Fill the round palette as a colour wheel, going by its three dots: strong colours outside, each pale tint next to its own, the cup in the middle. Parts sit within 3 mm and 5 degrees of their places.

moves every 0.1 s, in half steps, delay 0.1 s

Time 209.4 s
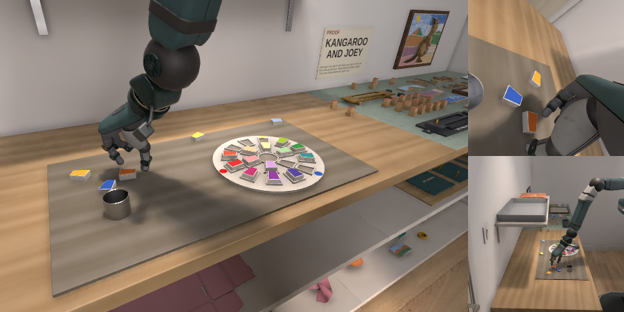C529 R455568372504596527403497526024t515520624i516574625m506544574e517439331

R508504491555448495500
R507504492548460499500
R504504495536474502500
R503502497521486503500
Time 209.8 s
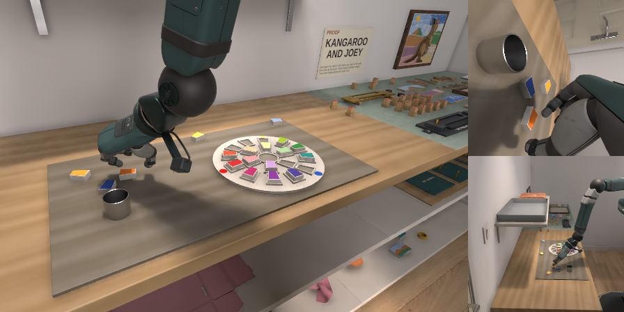C529 R456568371492579560400497491024t515520624i516574625m506544574e515441329

R501502498510494501500
hold
hold
R487504499502498501500
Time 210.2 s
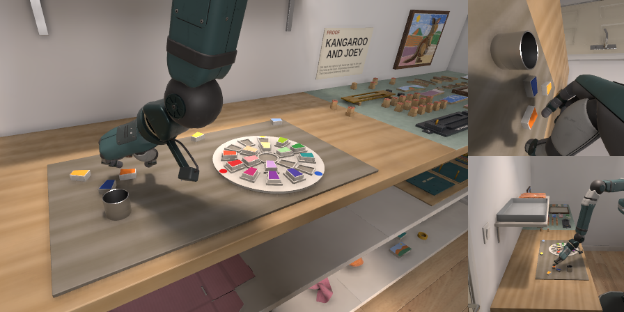C529 R457568371489575565401498486024t515520624i516574625m506544574e515443328

R476510497504496501500
R481516497
R493518499t500505500i500495500
R500514500500500500500
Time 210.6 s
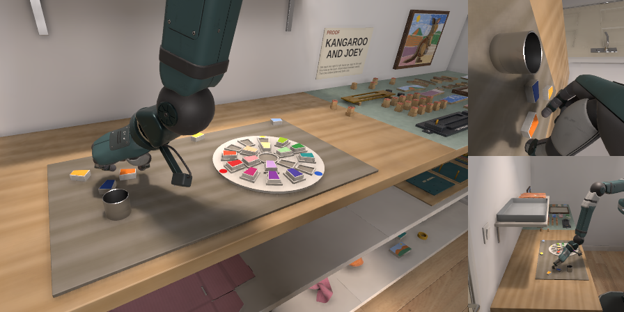C529 R453570371487574566401497484024t515520624i516574625m506544574e514446327

R500510500
Rt499504500i499495500
Ri499495500
Rt500503500i500495500
